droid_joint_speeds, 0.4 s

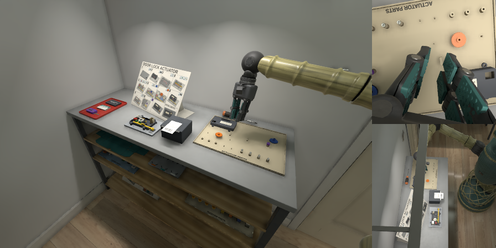R joints 120 60 70 98 -61 -95 -77, 699 -356 126, -15 17 -97, 91 42 -7, 23. Torso joints 482. Base. Camera 138 -16 490, 82 -14 -55, -17 -98 0

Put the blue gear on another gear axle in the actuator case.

[-0.03, 0.39, 0.06, -0.09, 0.04, -0.45, -1.30, 0.80, 0.001, 0.000, 0.000, 0.000]
